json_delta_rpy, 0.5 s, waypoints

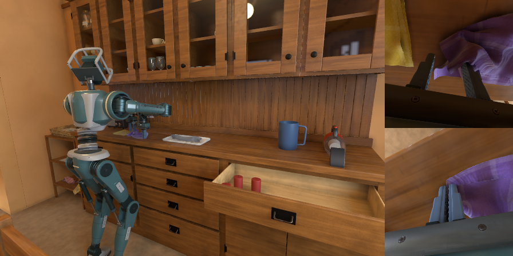R 405 -64 199, 1 1 -100, 16 99 1, 3. L 451 117 234, 0 0 -100, -13 -99 0, 44. Base. Camera -829 -1259 599, 84 50 -20, 51 -86 -3

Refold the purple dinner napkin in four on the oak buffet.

{"right": {"position": {"x": -0.7, "y": -2.8, "z": 2.1}, "rotation": {"roll": -0.2, "pitch": 0.2, "yaw": 0.0}}, "left": {"position": {"x": -0.1, "y": 0.1, "z": 20.9}, "rotation": {"roll": -0.3, "pitch": -0.4, "yaw": 0.0}, "grip": 0.41}, "base": {"forward": 0.0, "left": 0.1, "turn_left": 0.0}}
